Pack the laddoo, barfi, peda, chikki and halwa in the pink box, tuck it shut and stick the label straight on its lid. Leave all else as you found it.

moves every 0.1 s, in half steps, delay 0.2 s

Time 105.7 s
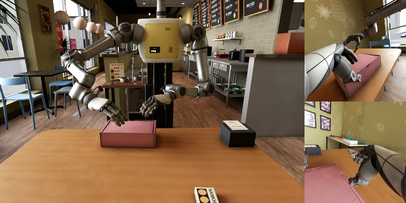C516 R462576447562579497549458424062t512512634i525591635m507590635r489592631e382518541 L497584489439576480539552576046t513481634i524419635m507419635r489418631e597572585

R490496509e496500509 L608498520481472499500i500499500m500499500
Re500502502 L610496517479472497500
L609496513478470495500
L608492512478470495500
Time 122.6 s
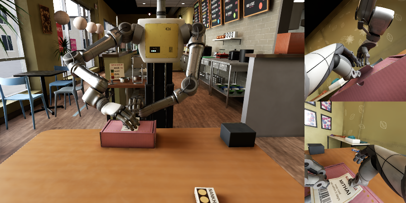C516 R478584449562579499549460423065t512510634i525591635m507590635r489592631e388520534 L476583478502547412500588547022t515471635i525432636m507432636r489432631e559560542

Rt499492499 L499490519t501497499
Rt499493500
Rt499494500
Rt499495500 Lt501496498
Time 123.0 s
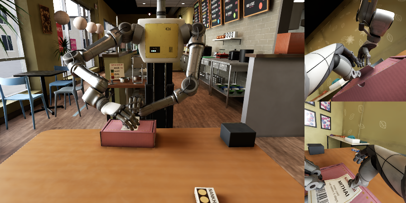C516 R478584449562578499549460422066t512509633i525591635m507590635r489592631e388520534 L476582479502547412500588547023t515471635i525432636m507432636r489432631e560560543

Rt499496500
R504510501t499496500 Lt500499500
R503512497t500497500
Lt500500501
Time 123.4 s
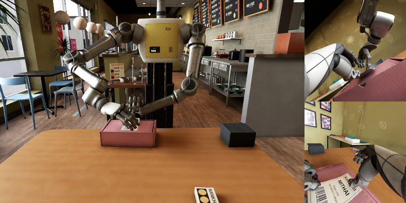C516 R478584449562579498549460423064t512511633i525591635m507590635r489592631e389521534 L475581481501547412500588547019t516467633i525432636m507432636r489432631e560561543

R503512495t500498501 L502502501
L501502504t500499500
L501502506
R506512499 L502502508
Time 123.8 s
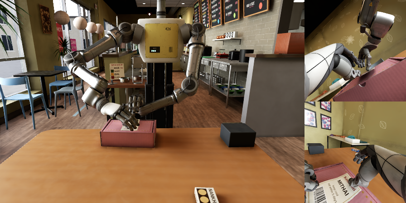C516 R477584449562579499549460423062t512512633i525591635m507590635r489592631e389521534 L475581481501547412500588547019t516467634i525432636m507432636r489432631e560561544

L502504510
L502502508
L501502506
hold
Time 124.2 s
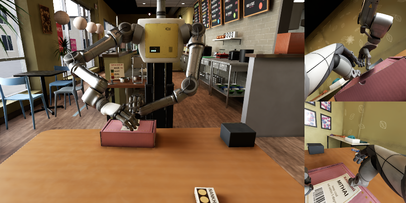C516 R478584448562579499549460423062t512512633i525591635m507590635r489592631e389521534 L475582483501547412500588547019t516467634i525432636m507432636r489432631e560561545

hold
hold
Rt499497501
hold
hold
Rt499496501 L501500498
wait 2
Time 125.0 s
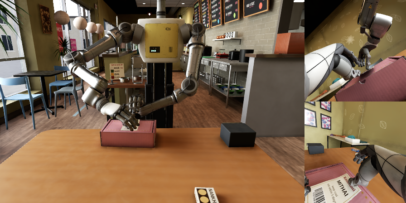C516 R477584448562579499549460423062t512513634i525591635m507590635r489592631e389521534 L475582483502547412500588547019t516467634i525432636m507432636r489432631e560561545

hold
R509492504496502499500 L505496503506502500500
R512474514496504499500t499495500 L510492506515504500500
R514466546 L515486511523506500500
R508472579t500501500 L519480516527506499500e538502494
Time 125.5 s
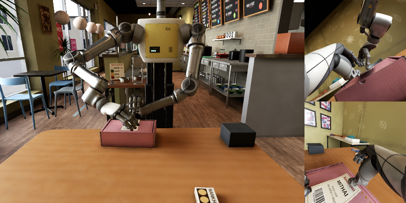C516 R478583448561579498549460422064t512510634i525591635m507590635r489592631e387516532 L476582483501550413500587550019t516467634i525432636m507432636r489432631e562562545

R504494565 L519476518527508499500
R503516528t500503500 L518480514525508500500
R505532505 L513490503518504499500
R504532501 L510494498510502499500
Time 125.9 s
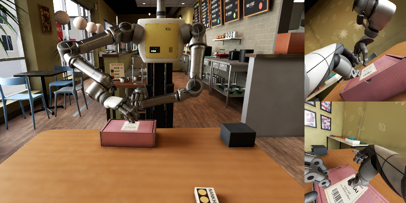C516 R479580459562578496548458423065t512510634i525591635m507590635r489592631e382508534 L479579486497566425504575565019t516467634i525432636m507432636r489432631e570563544

R502520501 L507498496504500501500
R501508504 L507500494
R504488499t499495500 L506502490500500500500
R507470504t499494500 L506502490
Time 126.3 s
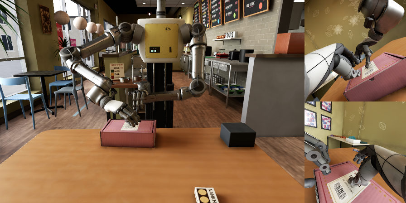C516 R478585460562578497548459422059t513515634i525591635m507590635r489592631e383514537 L481578486495571430505570571019t516467634i525432636m507432636r489432631e572563544

R508462541e484428479 L506500492
R507470575t500499500e479426491 L507498496
R505496561t500501500e488472503 L505496497
R505522528t500501500 L505498497
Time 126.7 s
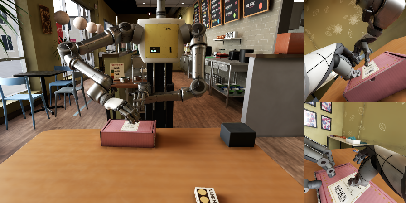C516 R479580464562578496547458422064t512510634i525591635m507590635r489592631e380501533 L482579484496571430505570571019t516467634i525432636m507432636r489432631e573562543

R503536505 L506502492
R502534500 L506502490
R502518501 L505500495
R501506504 L503500495
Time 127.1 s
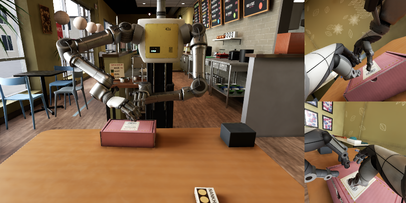C516 R480584469562578496548458423063t512511634i525591635m507590635r489592631e380506535 L482579482496571430505570571019t516467634i525432636m507432636r489432631e574562542

R504488499t499495500 L498506476
R500470500t499494500 L493510458e488486478
R480470503 L493516463
R460486506t500499500 L496522476
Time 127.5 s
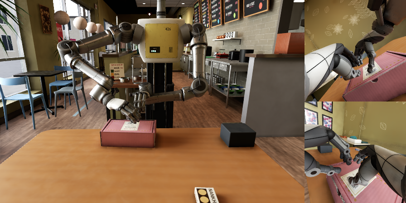C516 R479584469562578496548459422062t512512634i525591635m507590635r489592631e380503534 L482580479496571430505570571019t516467634i525432636m507432636r489432631e573561540

R469514508 L498530492
R487532505t500501500 L500534500
R500528502 L502526501
R504508499 L502508501
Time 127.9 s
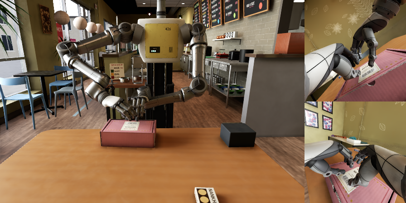C516 R473583470562578496548459423064t512510634i525591635m507590635r489592631e377513546 L481586474496571430505571571019t516467634i525432636m507432636r489432631e571560540

R506488499 L502486500
R506470492t499495501 L502468491t499506502
R505470464 L500468461t499503501e496482470
R503484437t500499500 L499486438e488476462
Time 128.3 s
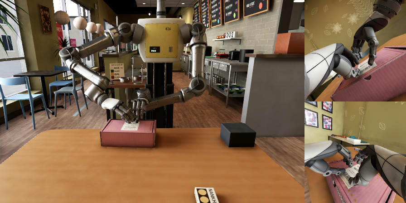C516 R472584470562579497548459422062t512512634i525591635m507590635r489592631e377511545 L481586474496571430505570571017t516466634i525432636m507432636r489432631e571560540

R500514452t500501500 L498514451t500499500e486484477
R499530482 L499532482
R502524501 L502524501
R503508505t500499500 L503506505
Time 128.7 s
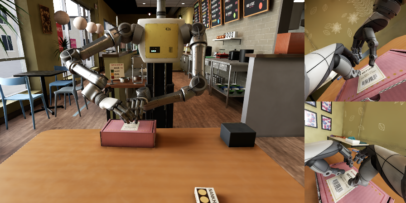C516 R472584460562578497548459423064t512511634i525591635m507591635r489592631e382521546 L480586464496571430505570571019t516467635i525432636m507432636r489432631e569557535

R504490501t499496500 L502486500t499505501
R505472495t499495500 L502468491t499506501
R503470464 L501470465
R501484440t500499500 L499486440t500501500e486476469
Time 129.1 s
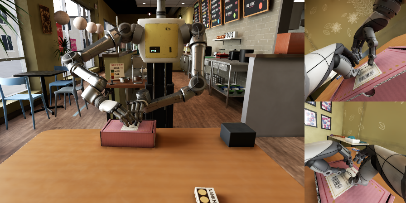C516 R472584460562579497548459422063t512512634i525591635m507591635r489592631e381519545 L480585464496571430505570571018t516466634i525432636m507432636r489432631e570557535

R502512452t500501500 L498514451t500499500e484482477
R501532481 L501532481e486494495
R500526502 L502526501e493502504
hold
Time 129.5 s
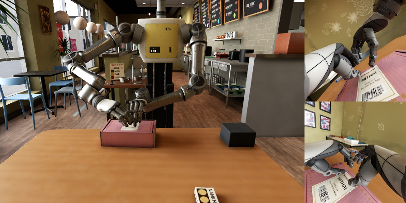C516 R472583450562578497548459423064t512511634i525591635m507591635r489592631e386525542 L480585454496571430505570571019t516467635i525432636m507432636r489432631e567554531

Rt499496500 Lt499506501
Rt499494500
Rt499493500 Lt498508502
Rt499492500 Lt498509502
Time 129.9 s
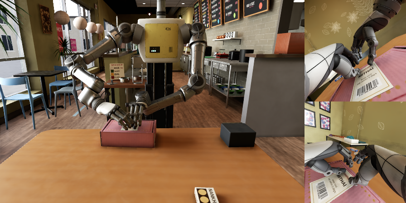C516 R472584451562579497548459422059t513515634i525591635m507591635r489592631e387525542 L480587455496571429505571571013t517461633i525432636m507432636r489432631e567554531

R504504501t499492501 L500500502t498512502i500499500m500499500r500498500
R504492501t498487500i500504500m500504500r500503500 L500488502t497517502i500496500m500495500r500495500
R499478504t497482500i500507500m500507500r500507500 L503472505t496522501i500492500m500492500r500492500
R479464514t497479498i500510500m500510500r500510500 L521458517t496524500i500490500m500490500r500490500
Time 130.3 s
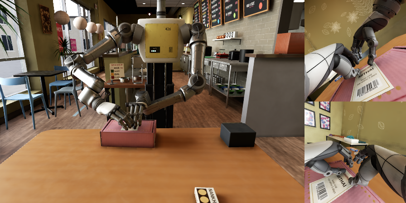C516 R472584450562579497548459422063t512512634i525592636m507591635r489592631e386525541 L480586454496571430505571571019t516466634i525430636m507430636r489430631e567554531

R457454525t498485498i500510500m500511500r500510500 L540450535t497522499i500489500m500490500r500489500
R433450538t499494500i500510500m500511500r500510500 L560450551t499508499i500490500m500489500r500489500e566508508
R420454543t500500501i500507500 L571454558i500490500m500489500r500490500e576508514
R414456543t500503501 L577458561t500501500i500489499m500489499r500490500e577508519
